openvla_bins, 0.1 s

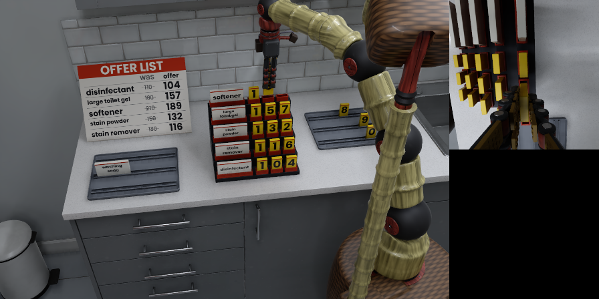R 155 -241 1659, 3 77 64, -11 -63 77, 11. Base. Camera 1142, -3 -77 -63

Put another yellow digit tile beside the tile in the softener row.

128 131 131 128 128 128 0 128 128 128
